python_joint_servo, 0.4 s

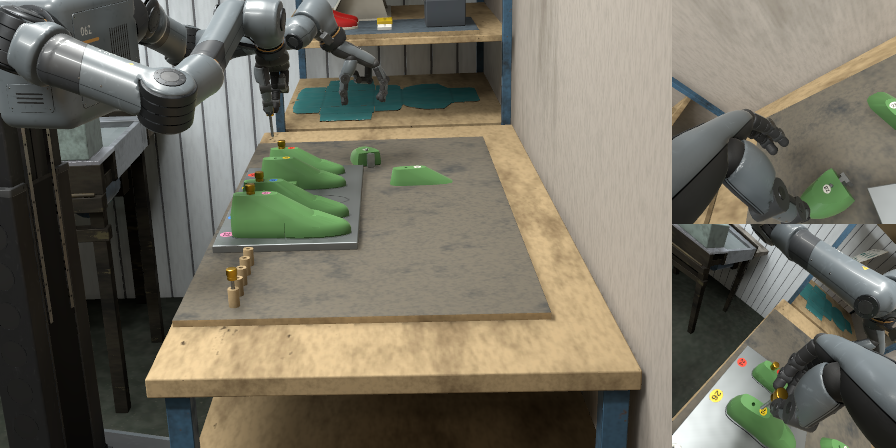R joints 68 17 -60 108 78 -71 -8, 368 216 208, 0 0 -100, -25 97 0, 8, tips 16 32 123, 25 59 125, 6 55 124, -14 43 56. L joints -14 66 13 120 40 -77 54, 486 504 170, 0 0 -100, -83 -56 0, 71, tips 17 -3 124, 28 -90 125, 6 -91 125, -13 -40 67. Torso joints 716. Base. Camera 1127 -1660 634, -30 90 -32, 95 30 -4
right.servo_j([1.187, 0.289, -1.039, 1.891, 1.354, -1.237, -0.133])
right.gripper.move(0.008)
right.move_thumb(0.016, 0.032, 0.123)
right.move_index(0.025, 0.059, 0.125)
right.move_middle(0.006, 0.055, 0.124)
right.move_ring(-0.014, 0.043, 0.056)
left.servo_j([-0.248, 1.159, 0.222, 2.102, 0.695, -1.342, 0.947])
left.gripper.move(0.071)
left.move_thumb(0.017, -0.003, 0.124)
left.move_index(0.028, -0.090, 0.125)
left.move_middle(0.006, -0.091, 0.125)
left.move_ring(-0.013, -0.040, 0.067)
torso.move(0.716)
base.move(0.000, 0.000, 0.000)

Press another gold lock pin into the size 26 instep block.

right.servo_j([1.196, 0.238, -1.062, 1.838, 1.336, -1.211, -0.152])
right.gripper.move(0.000)
right.move_thumb(0.019, 0.044, 0.120)
right.move_index(0.024, 0.048, 0.121)
right.move_middle(0.006, 0.052, 0.123)
right.move_ring(-0.013, 0.042, 0.057)
left.servo_j([-0.249, 1.158, 0.223, 2.101, 0.697, -1.341, 0.945])
left.move_thumb(0.016, -0.003, 0.124)
left.move_middle(0.006, -0.090, 0.125)
left.move_ring(-0.013, -0.041, 0.067)
base.move(0.000, 0.000, -0.001)
